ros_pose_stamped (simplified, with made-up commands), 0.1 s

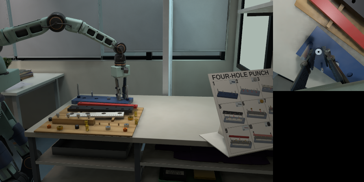R 689 90 48, 0 0 -100, -80 -59 -1, 27. Base. Camera 684 -1317 439, 6 97 -25, 100 -7 -2
pose: {position: {x: 0.6895, y: 0.0899, z: 0.0476}, orientation: {x: -0.893, y: 0.450, z: -0.001, w: 0.003}}
gripper: {position: 0.0267}
base: {forward: 0.0000, left: 0.0000, turn_left: 0.000}

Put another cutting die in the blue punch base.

pose: {position: {x: 0.6892, y: 0.0898, z: 0.0476}, orientation: {x: -0.893, y: 0.450, z: -0.001, w: 0.002}}
gripper: {position: 0.0363}
base: {forward: -0.0001, left: -0.0002, turn_left: 0.000}
